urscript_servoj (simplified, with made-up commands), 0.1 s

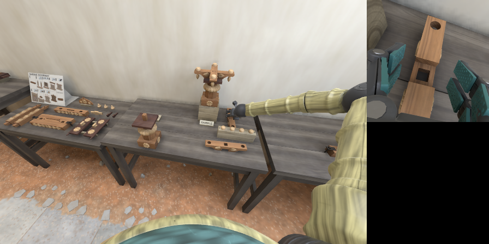R joints 111 55 35 92 39 34 95, 894 -554 68, 68 -23 -70, -33 -94 -1, 74. Torso joints 653. Base. Head -11 41. Camera 132 -16 737, 74 -14 -66, -19 -98 0
servoj([1.9385, 0.9624, 0.6029, 1.5984, 0.6873, 0.5967, 1.6583])
rq_move(86)
set_torso([0.653])
set_base([0.000, 0.000, 0.0000])
set_head([-0.1862, 0.7215])

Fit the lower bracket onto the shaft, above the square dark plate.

servoj([1.8998, 0.9521, 0.6167, 1.5708, 0.6627, 0.5830, 1.6817])
set_base([0.000, 0.000, 0.0001])
